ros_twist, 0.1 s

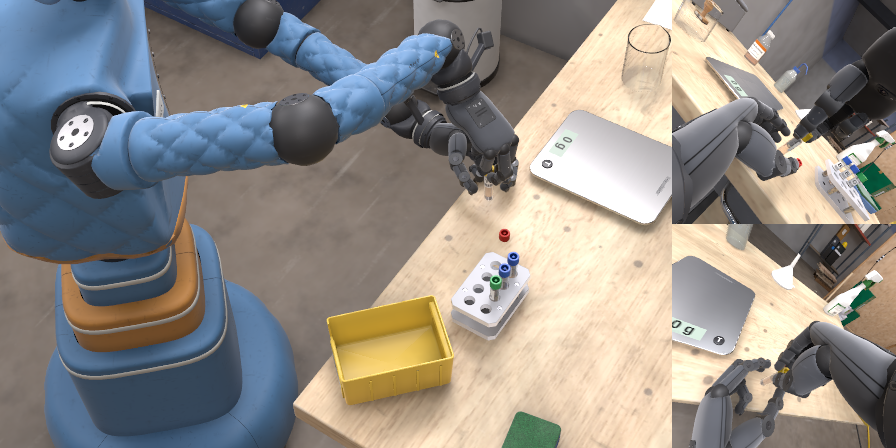R 651 -263 83, -1 -1 -100, 47 -88 0, 6, tips 17 34 123, 24 53 124, 6 59 124, -14 43 57. L 648 -259 40, 3 -99 -10, -100 -3 0, 36, tips 17 -21 124, 26 -73 125, 6 -73 125, -13 -40 67. Camera 314 -1375 1409, 5 62 -78, 98 -17 -7

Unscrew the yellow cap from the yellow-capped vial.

right_twist: {linear: {x: 0.005, y: -0.004, z: -0.008}, angular: {x: 0.00, y: 0.00, z: 0.00}}
right_gripper: {position: 0.000}
right_thumb: {thumb_x: 0.000, thumb_y: 0.000, thumb_z: 0.000}
right_index: {index_x: 0.000, index_y: 0.000, index_z: 0.000}
right_middle: {middle_x: 0.000, middle_y: 0.000, middle_z: 0.000}
right_ring: {ring_x: 0.000, ring_y: 0.000, ring_z: 0.000}
left_twist: {linear: {x: 0.000, y: 0.000, z: 0.000}, angular: {x: 0.00, y: 0.00, z: 0.00}}
left_gripper: {position: 0.036}
left_thumb: {thumb_x: 0.000, thumb_y: 0.000, thumb_z: 0.000}
left_index: {index_x: 0.000, index_y: 0.000, index_z: 0.000}
left_middle: {middle_x: 0.000, middle_y: 0.000, middle_z: 0.000}
left_ring: {ring_x: 0.000, ring_y: 0.000, ring_z: 0.000}
